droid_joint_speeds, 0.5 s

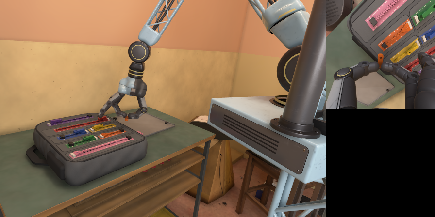R joints -17 37 23 119 -30 21 -6, 531 366 854, 6 13 -99, 36 92 14, 4, tips 0 -16 159, 30 105 171, 0 11 161, -30 105 171. Torso joints 501. Base. Camera -306 629 1184, 85 -44 -30, -43 -90 9

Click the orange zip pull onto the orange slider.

[0.33, 0.31, 0.63, -0.18, -0.41, 0.49, -1.50, 1.00, 0.000, 0.006, -0.006, 0.000, -0.005, 0.005, 0.000, -0.006, -0.008, 0.000, -0.007, 0.003, -0.001, 0.000, 0.000, 0.000]
